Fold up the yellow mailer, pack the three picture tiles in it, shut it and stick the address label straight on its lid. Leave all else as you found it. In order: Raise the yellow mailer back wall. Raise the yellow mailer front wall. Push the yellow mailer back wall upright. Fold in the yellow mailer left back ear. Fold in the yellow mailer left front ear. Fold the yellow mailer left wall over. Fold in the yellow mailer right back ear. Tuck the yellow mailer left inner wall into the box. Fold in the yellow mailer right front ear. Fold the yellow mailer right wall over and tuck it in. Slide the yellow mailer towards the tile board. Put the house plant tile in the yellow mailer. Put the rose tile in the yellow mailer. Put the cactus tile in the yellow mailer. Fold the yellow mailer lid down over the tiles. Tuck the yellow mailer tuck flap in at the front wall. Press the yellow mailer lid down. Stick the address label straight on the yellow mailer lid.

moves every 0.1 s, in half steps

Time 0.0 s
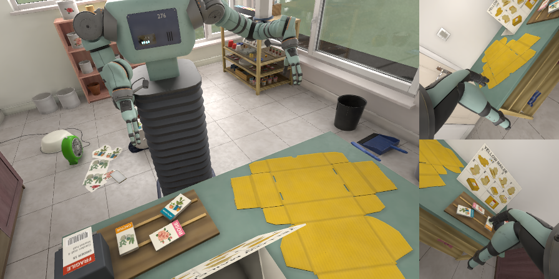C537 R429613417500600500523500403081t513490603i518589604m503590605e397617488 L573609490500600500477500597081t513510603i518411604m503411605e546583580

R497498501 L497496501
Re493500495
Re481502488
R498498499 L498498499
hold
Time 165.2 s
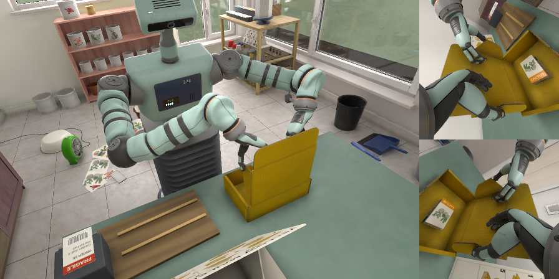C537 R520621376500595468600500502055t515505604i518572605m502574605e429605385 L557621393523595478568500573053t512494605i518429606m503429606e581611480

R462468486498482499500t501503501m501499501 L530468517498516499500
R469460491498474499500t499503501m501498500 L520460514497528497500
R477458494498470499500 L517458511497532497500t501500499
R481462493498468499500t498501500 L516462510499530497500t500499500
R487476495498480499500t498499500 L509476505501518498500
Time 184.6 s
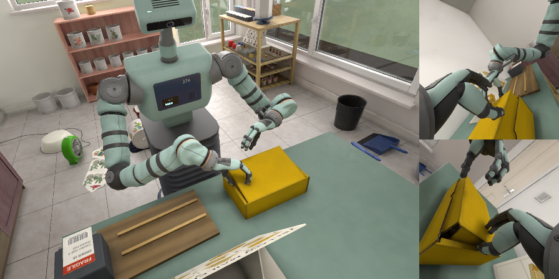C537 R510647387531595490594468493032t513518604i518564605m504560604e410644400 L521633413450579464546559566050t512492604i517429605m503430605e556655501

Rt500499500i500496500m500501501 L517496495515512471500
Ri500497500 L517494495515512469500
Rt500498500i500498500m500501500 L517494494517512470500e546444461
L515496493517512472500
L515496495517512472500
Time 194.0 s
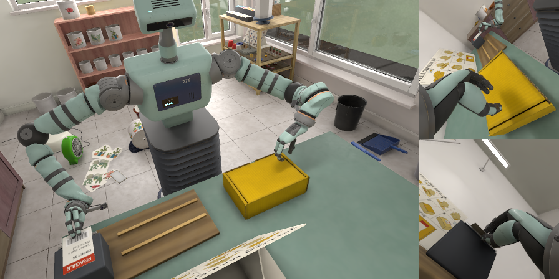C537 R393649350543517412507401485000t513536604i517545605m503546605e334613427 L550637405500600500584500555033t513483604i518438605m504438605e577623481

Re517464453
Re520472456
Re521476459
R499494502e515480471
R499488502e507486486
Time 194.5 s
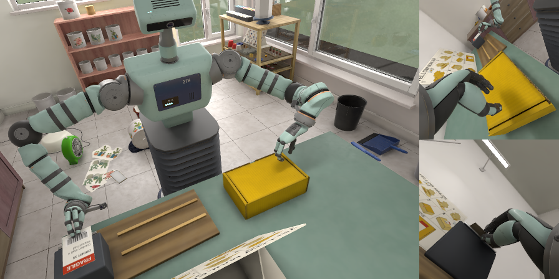C537 R393648350543517412508401485000t513536604i517545605m503546605e339604416 L550637405500600500584500555033t513483604i518438605m504438605e577623481

R501482504
R500476506
R497474508
R497472508
R498468510
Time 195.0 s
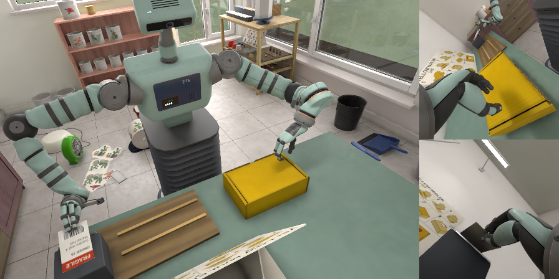C537 R392642351543518412508402484000t513536604i517545605m503545605e338598417 L549637405500600500584500555033t513483604i518438605m504438605e577623481

R497464514t500509496
R492458521
R489452526
R495452532
R510456536
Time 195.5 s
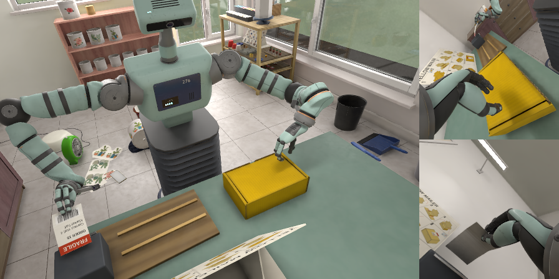C537 R390632356543518412508402484000t513536603i517545605m503545605e337585420 L550637405500600500584500555033t513483604i518438605m504438605e577623481

R536468535
R565486532
R584496533498500499500
R590498533
R593498532500500500500
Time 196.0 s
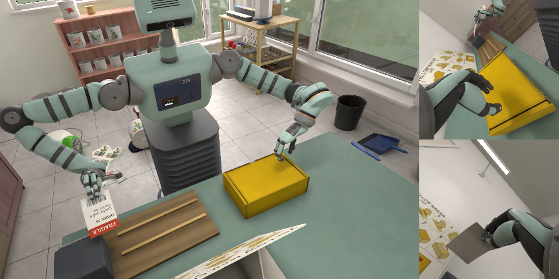C537 R408628365543517411507401484000t513536603i517545605m503545605e337591418 L550637405500600500584500555033t513483604i518438605m504438605e577623481

R595498532
R594498534e527584472
R594498534500500500500e536590471
R595498532e546598474
R593500532e558598476
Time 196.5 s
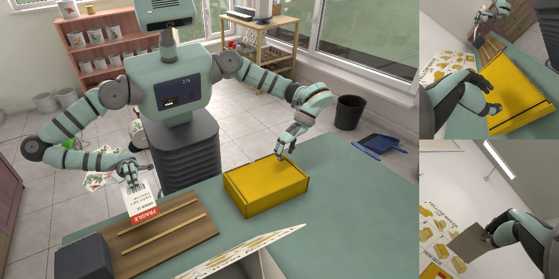C537 R436628374541518411507402484000t513536603i517545605m503545605e345615411 L550637405500600500584500555033t513483604i518438605m504438605e577623481

R595500532e567596480
R595498532e578594484
R594498534e587586489
R594500534500500500500e594580494
R595500532e599570498
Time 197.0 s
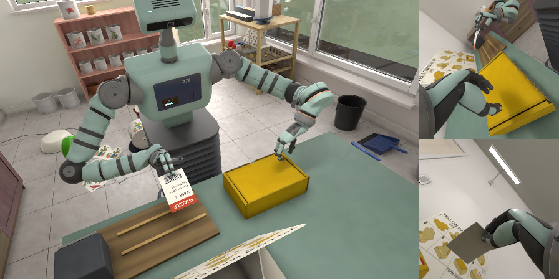C537 R462629383541517410506401484000t513536603i517545605m503545605e367641408 L550637405500600500584500555033t513483604i518438605m504438605e577622481

R595500532t500508497e601560503
R595500532e602550507
R593500532499500502500e603540510
R592500534e603532514
R594500534e602522518
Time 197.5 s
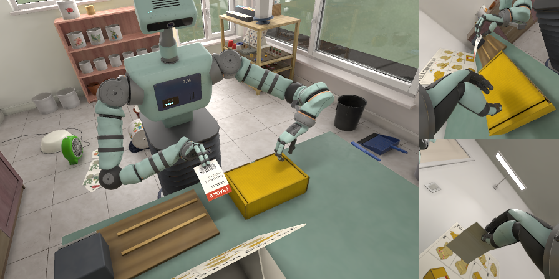C537 R485629390540517410507401484000t513536603i517545605m503545605e395655411 L550637405500600500584500555033t513483604i518438605m504438605e577623481

R595500532e599514519
R593500532e599508521
R592500534500500500500e599494515
R592498534e599484515
R593498532e594482524
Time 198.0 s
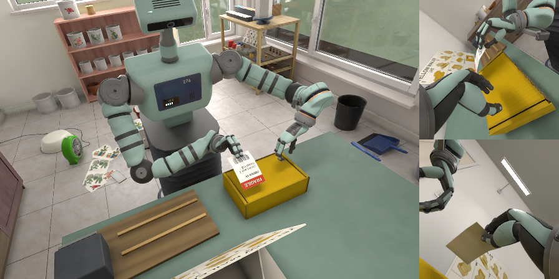C537 R514629399539517409507401485000t513536603i517545605m503545605e422656417 L550637405500600500584500555033t513483604i518438605m504438605e577622481

R593500532e591480531
R571498528e570480525
R531498515
R505498504
hold
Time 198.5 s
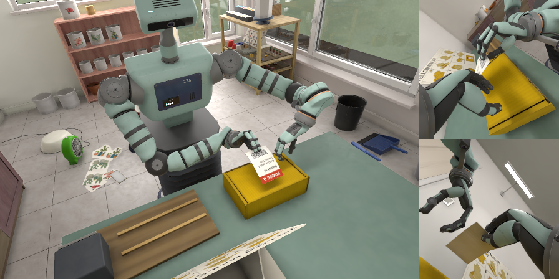C537 R526630403539517410507401484000t513536603i517545605m503545605e436653423 L550637405500600500584500555033t513483604i518438605m504438605e577622481

hold
hold
R499514504502500501500e503496492
R495530507504500501500e503492491
R495536507506500502500e501498496
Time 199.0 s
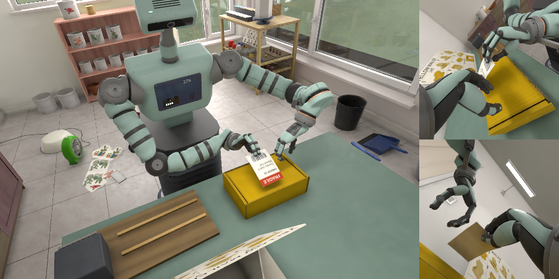C537 R526635404539519410508402483000t513536603i517545605m503545605e436652422 L550637405500600500584500555033t513483604i518438605m504438605e577623481

R495534507506500502500e500504506 L495498496
R495530509509500505500e498508510 L483504477
R494524511514500507500e501500503 L470510455
R493522508517500506500e503496497 L462512446
R494518504515500505500e503496497 L459512449
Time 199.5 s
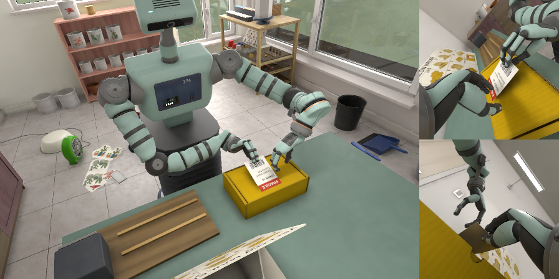C537 R525643406538530413512405473000t513536603i517545605m503545605e436653423 L545639397500600500584500555033t512483604i518438605m504438605e573624473

R497508503509500505500e503498497 L457516461
Re503498499 L455518471
L459518479
L461520486
R497498501 L475520493
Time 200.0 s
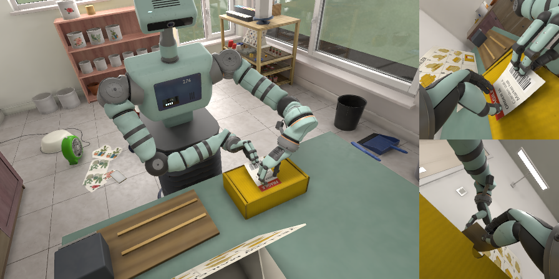C537 R525644407538534414514406469000t513536603i517545605m503545605e436653422 L533646388500600500584500555033t512483604i518438605m504438605e566628465

Rt500506498i500495498 L490520498
R497494501t500502499i500498499m500499499 L496520501
R498492499t500499500i500501500m500501500 L497518501
R498492499t500499500i500502500m500502500 L497514501
R498492499t500499499i500503500m500503500 L499514502i500499501m500500501
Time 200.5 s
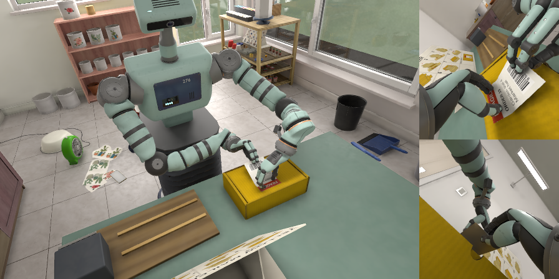C537 R525644406538534414514406469000t513533604i518546604m503546605e436652422 L533649388500600499584500555033t512484604i518439605m503438604e565630465

R499492497t500498499i500503500m500503500
R498492499t500494499i500506500m500506500
Rt500489501i500509501m500509501 Lt501498500i500498500
R497494503t500489501i500507501 Li500497500m500499501
R496496505t499490500
